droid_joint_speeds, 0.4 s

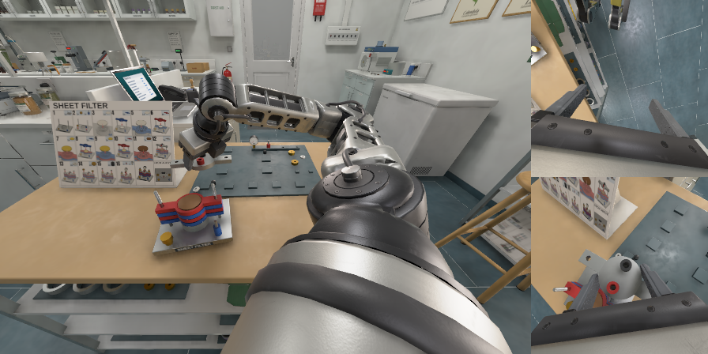R joints 64 83 -48 129 -114 86 52, 428 -363 972, 57 -16 -81, -18 -98 7, 71. L joints 135 37 -99 80 124 -114 45, 415 207 1171, 0 0 -100, 3 100 0, 110. Torso joints 324. Base. Head -62 36. Camera 81 -78 1212, 38 -71 -59, -88 -47 0

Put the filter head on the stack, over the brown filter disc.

[0.23, -0.27, -0.23, -0.09, -0.08, 0.09, -0.02, 0.44, 0.01, 0.04, 0.00, 0.03, 0.00, -0.01, 0.01, 0.00, 0.001, 0.000, 0.000, -0.106, 0.00, 0.00]
